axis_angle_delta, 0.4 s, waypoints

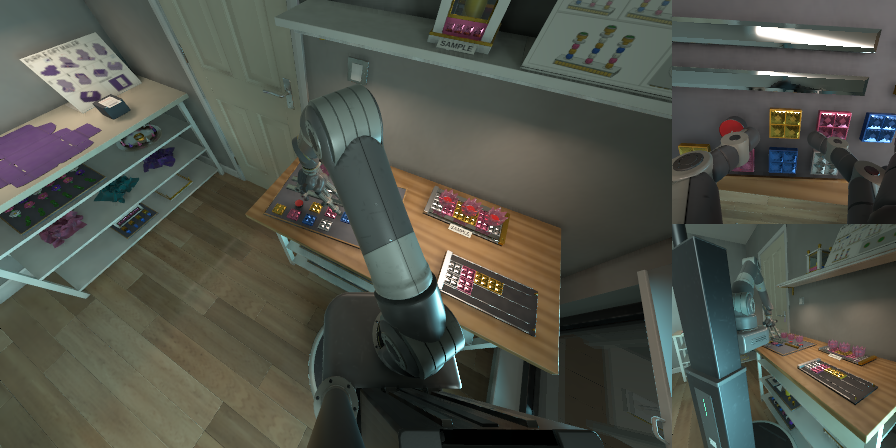R 598 250 68, 0 0 -100, -37 -93 0, 57, tips 0 -41 175, 30 124 157, 0 39 178, -30 124 157. Camera 9 157 825, 53 0 -85, 1 -100 0

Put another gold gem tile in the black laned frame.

position: -0.1 0.1 -3.7; gripper: 5.8; thumb: 0.0 0.1 0.0; index: 0.0 -0.1 0.0; middle: 0.0 0.0 0.0; ring: 0.0 0.0 0.0
